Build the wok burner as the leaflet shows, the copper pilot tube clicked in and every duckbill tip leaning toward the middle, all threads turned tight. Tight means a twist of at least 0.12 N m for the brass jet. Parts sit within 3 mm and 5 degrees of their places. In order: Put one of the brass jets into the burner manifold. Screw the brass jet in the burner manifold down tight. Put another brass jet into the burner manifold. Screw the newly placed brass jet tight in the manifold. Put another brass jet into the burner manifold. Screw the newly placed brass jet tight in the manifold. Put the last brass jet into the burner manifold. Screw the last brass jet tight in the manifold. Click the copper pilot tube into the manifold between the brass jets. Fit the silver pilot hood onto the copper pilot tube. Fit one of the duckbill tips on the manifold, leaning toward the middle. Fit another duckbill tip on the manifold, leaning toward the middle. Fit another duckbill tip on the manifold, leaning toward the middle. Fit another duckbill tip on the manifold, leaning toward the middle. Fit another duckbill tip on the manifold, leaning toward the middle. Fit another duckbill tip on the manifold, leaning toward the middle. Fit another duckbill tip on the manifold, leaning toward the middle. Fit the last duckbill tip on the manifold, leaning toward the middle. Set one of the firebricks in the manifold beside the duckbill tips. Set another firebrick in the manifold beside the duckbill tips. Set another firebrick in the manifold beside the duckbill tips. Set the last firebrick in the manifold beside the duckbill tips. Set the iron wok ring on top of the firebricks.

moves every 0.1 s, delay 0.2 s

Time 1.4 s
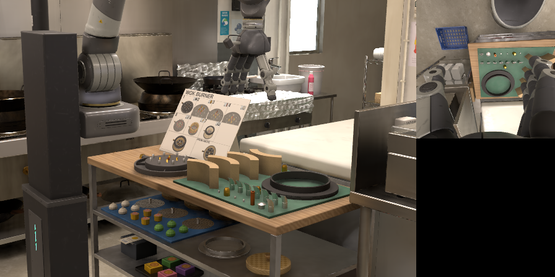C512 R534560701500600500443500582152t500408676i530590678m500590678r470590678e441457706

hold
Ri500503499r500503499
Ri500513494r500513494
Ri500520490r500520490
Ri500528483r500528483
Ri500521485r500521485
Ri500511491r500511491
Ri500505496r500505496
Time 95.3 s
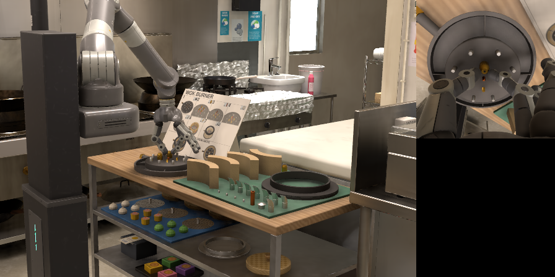C512 R464640848505600498598495480011t500480675i530608669m500514677r470608669e407500807

R505501503500558498500i500499501
R505501501500558499500t500505499i500500501e483527508
R505501500500558499500i500501500r500501500e485526507
R504502500500558499500t500506498i500501499r500502499e487525506
R503502499500557499500i500501499e489524505
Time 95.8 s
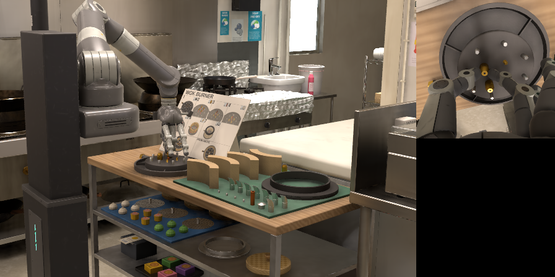C512 R464640849501600494529494404012t500479675i530608670m500514676r470607670e396513812

R502501499500555500500t500504499m500498500
R502501499500546500500t500501500m500499500
R501501500500533500500t500498501i500499501m500500499r500499500
R500501501500518500500t500496501m500501500
Rt500495500i500499501m500503500
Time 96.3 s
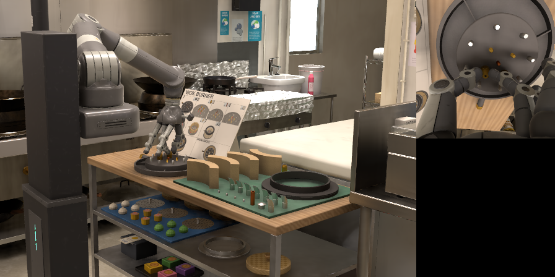C512 R465640849496600495435494425011t500481675i530609669m500516677r470609669e391524814

Rt500495500
Rt500497500
R500500500501499499500
R500499500502489498500
R500498500502476498500
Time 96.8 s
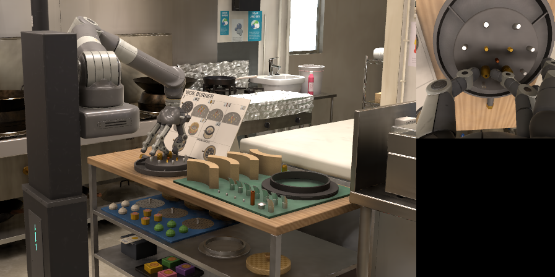C512 R465640849495600496424493436020t500476676i530608670m500519677r470608669e390525814

R500497500503462498500e501485496
R500497499504452498500i500505497m500501500r500505497
R499498499503447499500i500511492m500502501r500509494
R500499499501446499500t500499500i500512491m500503501r500511492
R501499500500445500500i500510492r500511492
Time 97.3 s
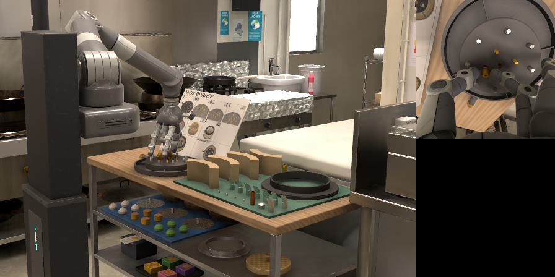C512 R465639849499600500468499405020t500476676i530609669m500519677r470609669e390518812

R500499500500445500500i500507494r500508494
R500499500500445500500m500501500r500505496
R500500499500445500500e521483495
R500500500500445500500
R500500500500445500500i500501499m500501500
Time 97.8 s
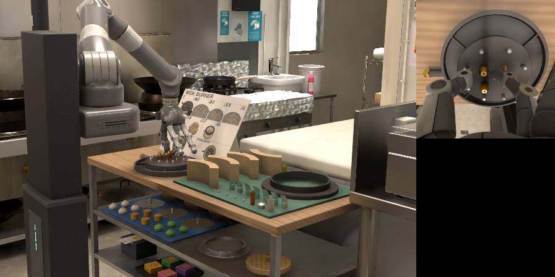C512 R465639849500600500567500426024t500475676i530623658m500522678r470624658e402505809

R501499500500446500500
R500499499500447500500
R500500500500456500500
R500500500500468500500e513495497
R500502499500483501500
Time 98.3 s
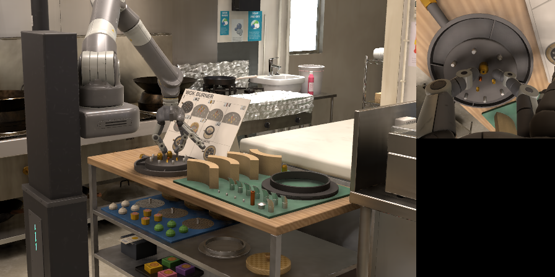C512 R465639849500600500598500522025t500475676i530625657m500523678r470624657e415497806

R500505499500495500500t500503500m500497500
R500507500500500500500t500504500m500496500
R499506500t500504500m500496500
R500504500t500499500m500496500
Rm500496500
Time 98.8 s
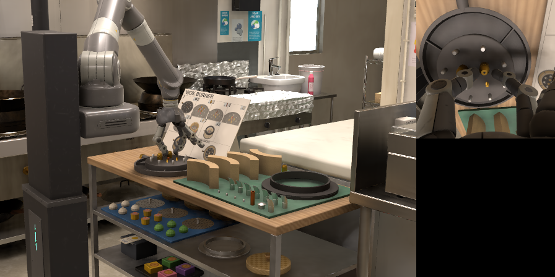C512 R465641849500600500586500551021t500476676i530625657m500521678r470624657e419496806

Rm500496500
Rm500499500
Rt500509497i500497502m500490496r500499501
Rt500515495i500493506m500481492r500494505
Rt500512496i500492506m500485493r500491508
Rt500511496i500492506m500484493r500492507
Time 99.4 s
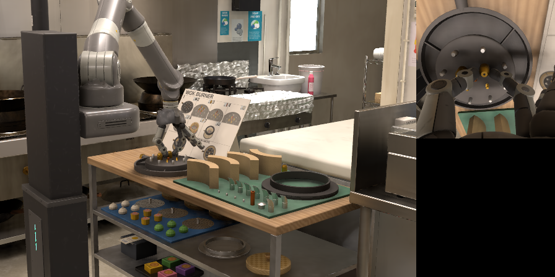C512 R465642849500600500586500550016t500477675i530623658m500516678r470624658e419497806

R500500500500503500500t500512496i500492506m500483493r500492506
R500499500500510500500i500492505m500482493r500492506
R500499500500515500500t500513495i500492505m500482492
R500500500500517500500t500514495i500492505m500479491r500498501
R501500500500518500500t500517494i500492504m500476489
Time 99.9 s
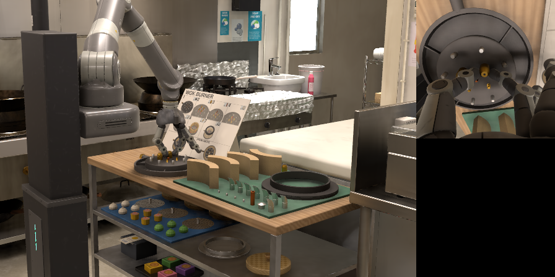C512 R465642849500600500591500542015t500478675i530610668m500515677r470609670e418497806

R501499501500518500500t500519492i500492504m500473486
R501499501500517500500t500522491i500493504m500470484r500497502
R501500501500517500500t500524490m500467482r500495503
R501499501500517500500i500496503
R501499501500517500500i500496502r500498501e489506503
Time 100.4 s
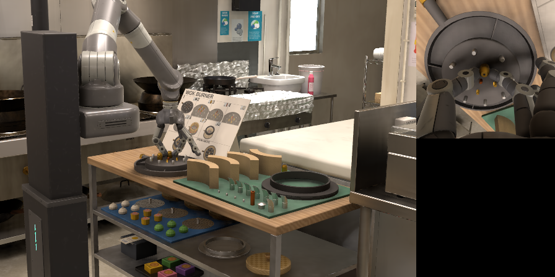C512 R465642849500600500600500510014t500478675i530599674m500515677r470607671e414499807

R501499502500514500500r500498501
R502499502500507499500
hold
Rr500498501
R502499502501500500500
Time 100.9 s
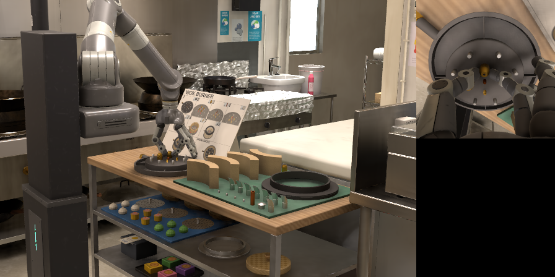C512 R464642849500600499599500487013t500478675i530594676m500515677r470602673e410502809

hold
hold
Rt500513495m500481492
R502498502t500501500m500498500
Rt500499500m500501500
Rt500498500m500502500
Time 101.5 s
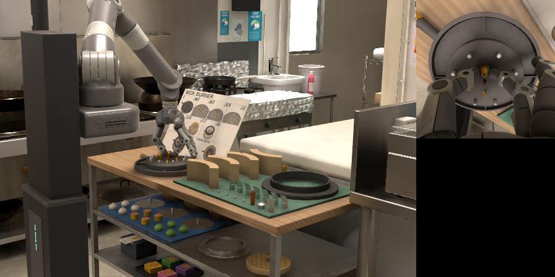C512 R465642849500600500599500486014t500478675i530594676m500515677r470601674e410501809

Rt500497499m500503499
Rm500504499
Rt500498499m500503500
hold
hold
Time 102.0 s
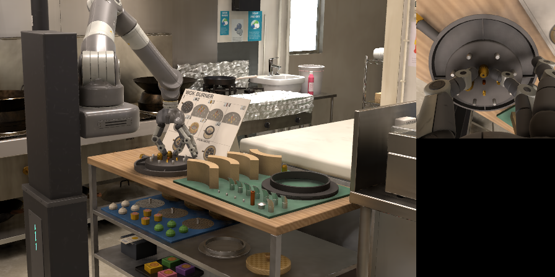C512 R465642849500600500599500486023t500473675i530594676m500519677r470601674e410501808

hold
Rt500502500i500514493m500503500r500511493
R500500499t500502501i500517491m500504501r500515491
Rt500501501i500517490r500518487
R500500499i500515490
Rm500501500
Rt500501500
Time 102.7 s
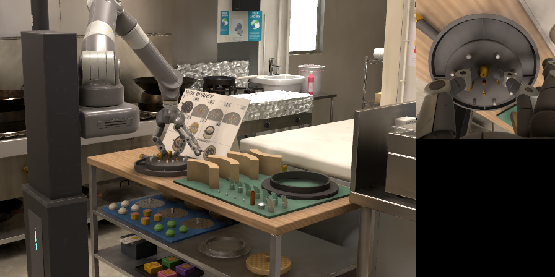C512 R465642849500600500599500487027t500473676i530612667m500523678r470616664e410501808

Ri500501499
R500497500i500501499
R500493500i500500499
R499492501500494499500
R498496502500485499500i500501499r500501500
R498499504500474498500i500503498r500503498
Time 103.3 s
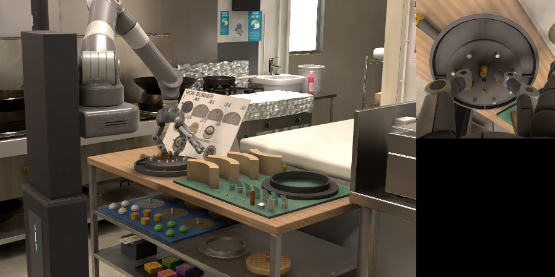C512 R465640849500600500599500487027t500473676i530620661m500524678r470620660e410500808

R499499505500462497500i500504497
R498499503500455498500r500502498
R500500501500454500500i500502498
R501500500500454500500
R501500500500454500500r500503497e523491493
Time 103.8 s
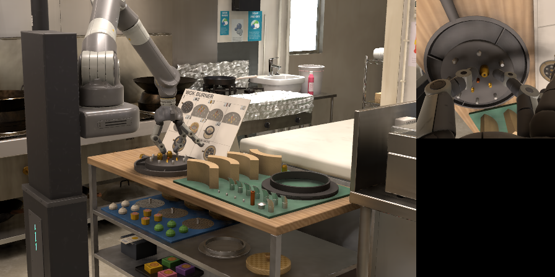C512 R464639851503600501590496543027t500474676i530623658m500524678r470623659e415496805

R499500499500454500500t500505500m500495500r500503497
R500499500500454501500
R501500500501460501500t500505500m500495500
R501503499502469500500t500502499m500498499r500503498
R500503500503481500500t500504498i500496504m500494497r500501499
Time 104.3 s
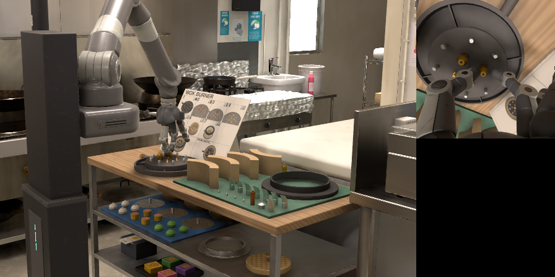C512 R464639851501600503523497597021t500476676i530624657m500521678r470622660e429491801

R500502501502492500500t500504498i500494505m500495498r500498502
Ri500493506r500494505
Ri500494504r500494505
Ri500494505
R501501501500507500500i500494504r500497502
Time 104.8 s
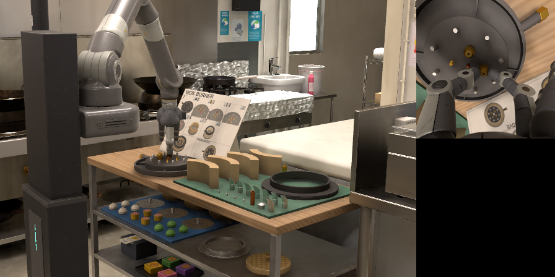C512 R464640851499600506490494599014t500478675i530619662m500515676r470621661e436489799

R501501501500518500500r500497502
R500502502500532500500r500497502e479505507
R499502502500545500500i500499501r500496503
R499501502500552500500
R499502502500554500500r500497502
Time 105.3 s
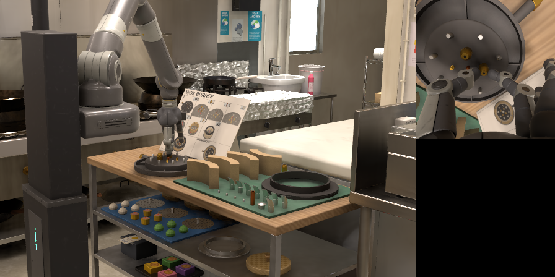C512 R464640851501600506516494599013t500478675i530611667m500514676r470614665e431490800

R499502502500555499500e462515512
R499501503500555499500i500499500
R499501503501555499500
R500501502501555499500t500504499m500497499e468522510
R500501500500555500500t500503500
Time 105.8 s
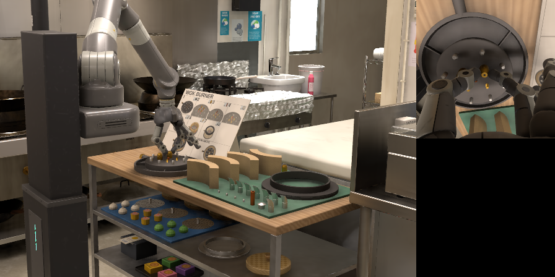C512 R464640851505600502592495540013t500479675i530610668m500515676r470610668e413496806

R500501500500555500500
R500501500500555500500m500496499
R499501500500554500500e477526507
R498501501500554500500
R497501501500555500500
